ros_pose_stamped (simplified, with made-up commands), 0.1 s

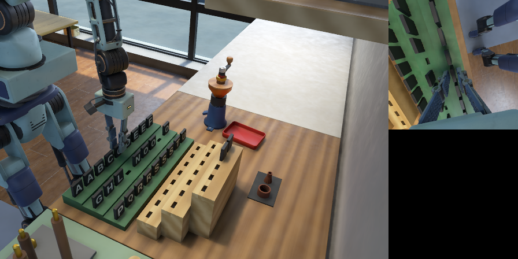R 364 14 76, -1 0 -100, -100 1 1, 22. Base. Camera 868 -623 714, -30 76 -58, 91 42 7
pose: {position: {x: 0.3637, y: 0.0143, z: 0.0764}, orientation: {x: 0.704, y: -0.711, z: -0.002, w: 0.004}}
gripper: {position: 0.0218}
base: {forward: 0.0000, left: 0.0000, turn_left: 0.000}

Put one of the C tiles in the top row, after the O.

pose: {position: {x: 0.3637, y: 0.0143, z: 0.0694}, orientation: {x: 0.704, y: -0.711, z: -0.002, w: 0.004}}
gripper: {position: 0.0000}
